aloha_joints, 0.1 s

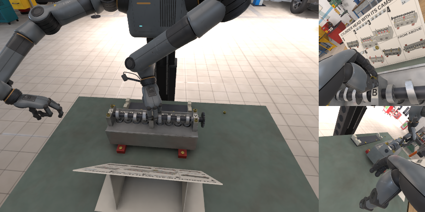R joints 40 72 -66 49 -52 88 44, 473 -462 184, 1 0 -100, -34 94 0, 72, tips 17 2 124, 28 91 125, 6 91 125, -13 40 67. L joints 95 26 -108 102 -122 77 -49, 449 -2 194, 0 1 -100, -91 -42 -1, 4, tips 17 -35 124, 24 -56 124, 6 -56 123, -14 -43 56. Torso joints 830. Base. Camera 912 87 704, -72 -8 -69, -9 100 -2
[1.667, 0.457, -1.884, 1.787, -2.138, 1.345, -0.850, 0.04, 0.017, -0.035, 0.124, 0.024, -0.056, 0.124, 0.006, -0.056, 0.123, -0.014, -0.043, 0.056, 0.695, 1.256, -1.144, 0.852, -0.900, 1.536, 0.761, 0.75, 0.017, 0.002, 0.124, 0.028, 0.091, 0.125, 0.006, 0.091, 0.125, -0.013, 0.040, 0.067, 0.830, 0.000, 0.000, 0.000]

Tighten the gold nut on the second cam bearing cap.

[1.730, 0.573, -1.969, 1.930, -2.324, 1.063, -1.093, 0.00, 0.018, -0.046, 0.121, 0.024, -0.053, 0.123, 0.006, -0.054, 0.123, -0.013, -0.043, 0.056, 0.697, 1.255, -1.145, 0.852, -0.902, 1.535, 0.764, 0.75, 0.017, 0.003, 0.124, 0.028, 0.091, 0.125, 0.006, 0.091, 0.125, -0.013, 0.040, 0.066, 0.830, 0.000, 0.000, 0.000]
